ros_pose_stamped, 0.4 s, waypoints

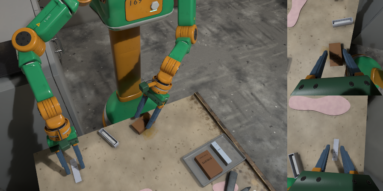R 425 -376 608, 40 0 -92, 1 -100 0, 35. L 351 -105 610, 16 -49 -86, -95 -31 0, 52. Camera 791 -298 1360, -57 25 -78, 41 91 0
right_pose: {position: {x: 0.4249, y: -0.3764, z: 0.6082}, orientation: {x: 0.979, y: 0.003, z: 0.205, w: 0.000}}
right_gripper: {position: 0.0350}
left_pose: {position: {x: 0.3509, y: -0.1050, z: 0.6096}, orientation: {x: 0.781, y: -0.564, z: 0.216, w: 0.157}}
left_gripper: {position: 0.0519}

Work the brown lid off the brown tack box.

right_pose: {position: {x: 0.4249, y: -0.3765, z: 0.6078}, orientation: {x: 0.979, y: 0.000, z: 0.205, w: -0.002}}
left_pose: {position: {x: 0.3507, y: -0.1049, z: 0.6080}, orientation: {x: 0.784, y: -0.562, z: 0.211, w: 0.161}}
left_gripper: {position: 0.0449}
